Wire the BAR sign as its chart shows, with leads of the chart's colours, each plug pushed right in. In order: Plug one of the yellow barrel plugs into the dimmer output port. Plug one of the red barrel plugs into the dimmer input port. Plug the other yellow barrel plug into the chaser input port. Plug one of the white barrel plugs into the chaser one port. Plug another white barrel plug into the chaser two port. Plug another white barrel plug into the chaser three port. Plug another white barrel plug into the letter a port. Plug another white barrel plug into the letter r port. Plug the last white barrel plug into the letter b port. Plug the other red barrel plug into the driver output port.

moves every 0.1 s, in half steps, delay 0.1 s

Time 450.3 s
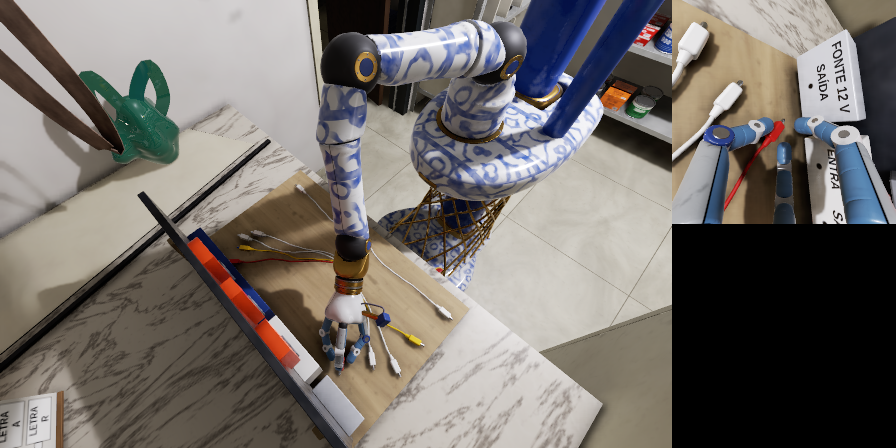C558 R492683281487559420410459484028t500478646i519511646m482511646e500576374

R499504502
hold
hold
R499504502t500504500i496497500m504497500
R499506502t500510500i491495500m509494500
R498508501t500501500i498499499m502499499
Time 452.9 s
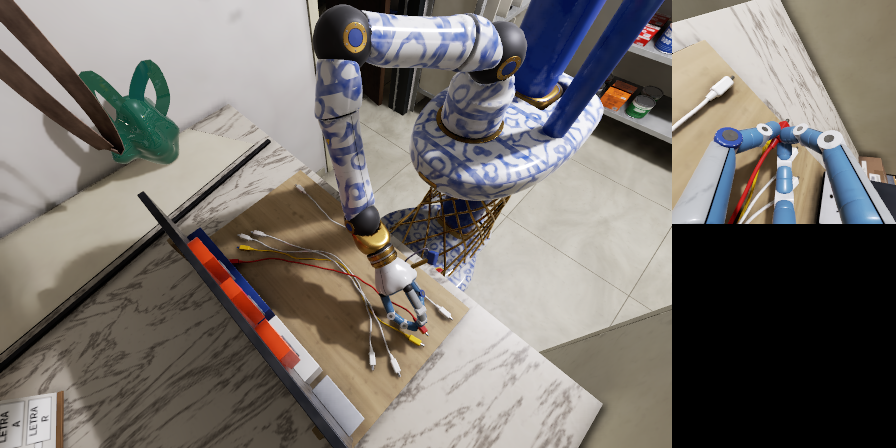C558 R535674298549552430445457429004t500487645i503502641m489507645e497571384

R523548508505480504500t499513493i497498498m513483489
R517544507504486501500t500510494i502502501m509486492
R512532503502490501500
R506516502i502502502
Rt500508496i500499500m507490494
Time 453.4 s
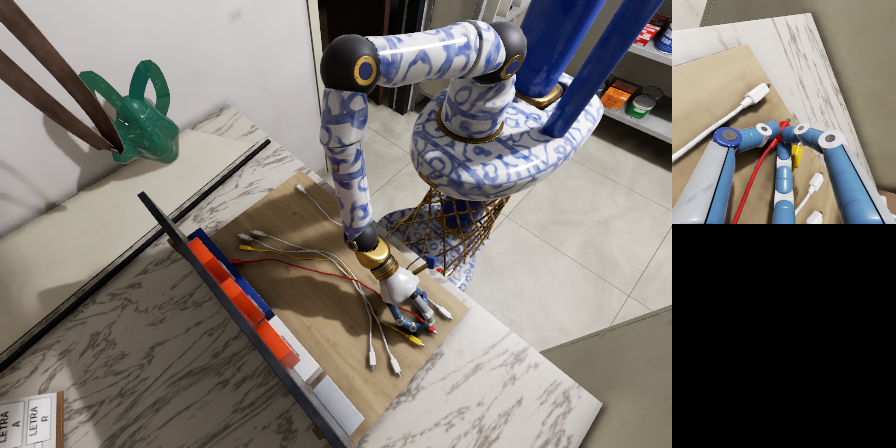C558 R540684300558555440457458420005t500486645i504503641m489507645e500577374

R500500500501500502500t500506498i501500501m506492496
Rt500507497i501500500
hold
R502500501
R509498498
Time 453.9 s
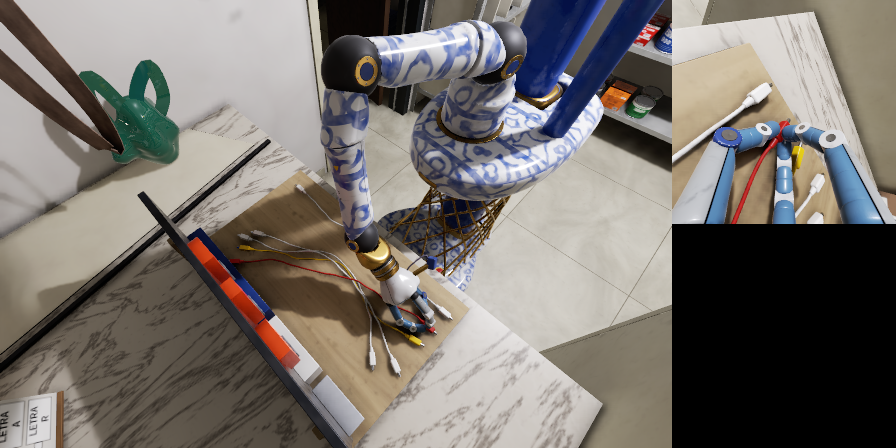C558 R540685300557556440457458420006t500486645i505503642m488507646e500577374

R518494497
R523498494500496500500
R520502495500492500500
R511504497
hold
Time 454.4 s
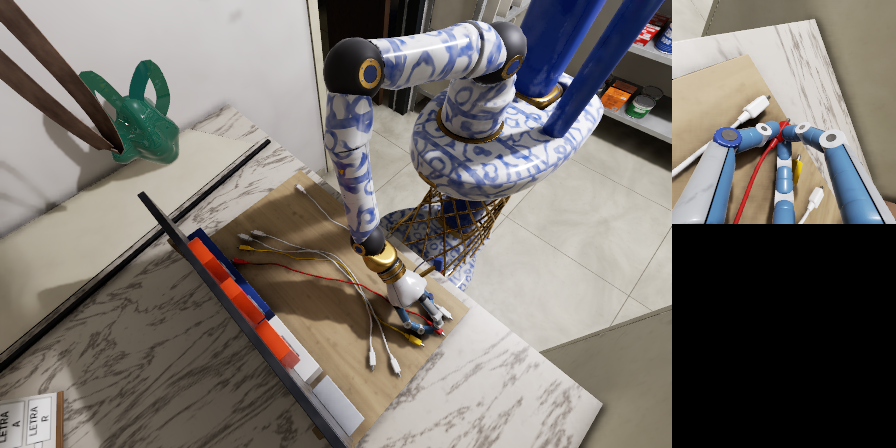C558 R545685299559556442460458418006t500486645i505503642m488507646e501577372

hold
Rt500505498m505494497
Rt500502499m502498499
R501498498t500499500m499500500
Rt500498500i501501500m499500500
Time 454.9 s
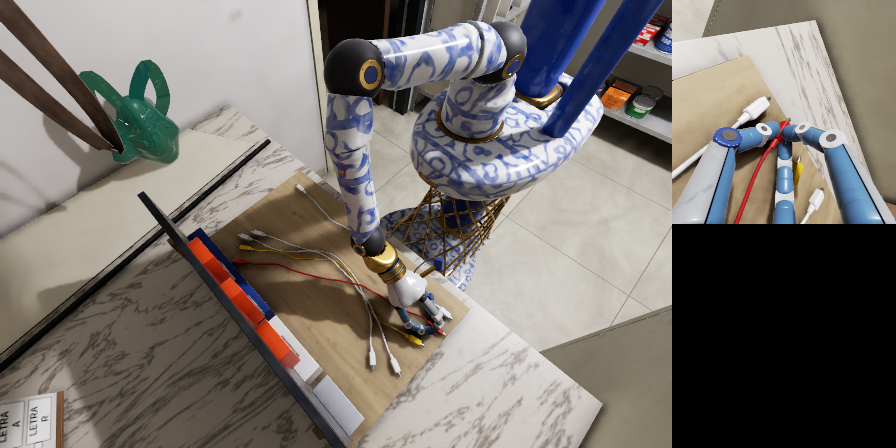C558 R545685299559556442460458418007t500486645i505503642m488508646e501577371

Rt500498500i502501500m498500500
Rt500497500i503502501m498500500
Rt500495500i507504501m495502499
Rt500493501i509505503m495502500
Rt500492502i508505503
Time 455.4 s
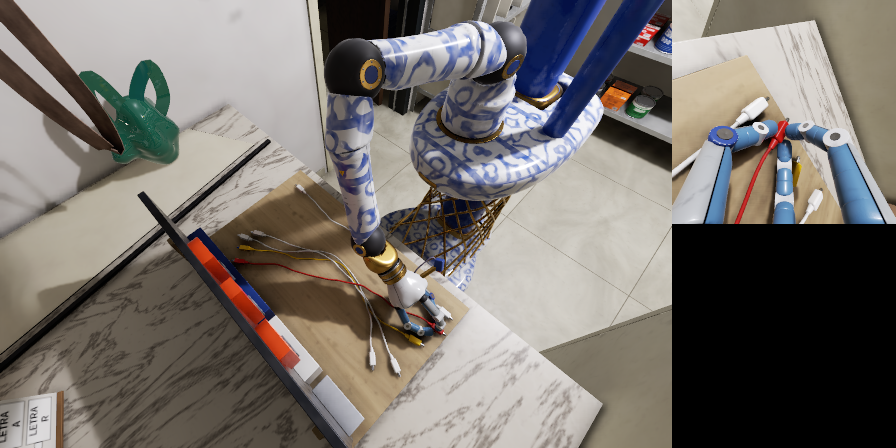C558 R545684299559556442460458418015t500483645i510506643m485510646e502577371

Rt500492502i506503503m496501501
Rt500492503i504502502m496501502
R499500502t500492503
R499496502t500491503m496501501
R499490502i501501500m496501501
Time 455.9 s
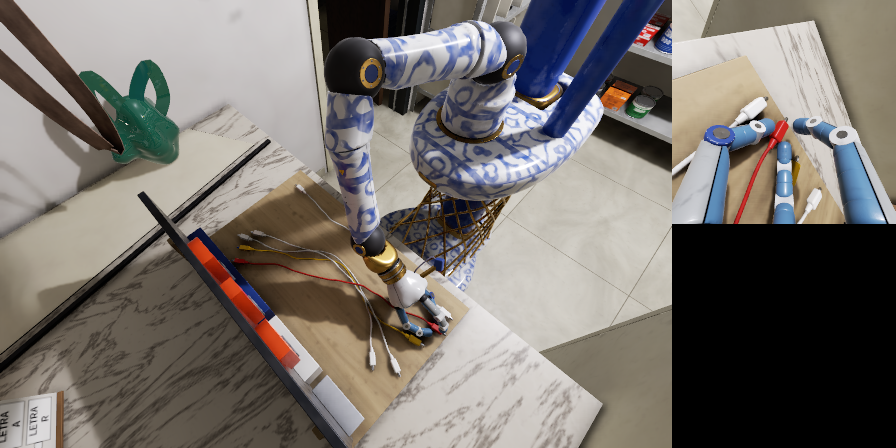C558 R545684299559556442460458418026t500479646i518510646m482511647e502576371

R497480503t500493502m498501500
R482468503t500497501m501500500
R466464503500498500500t500504499e509466507
R447476497502494501500t500506499e509480498
R433492494501492502500
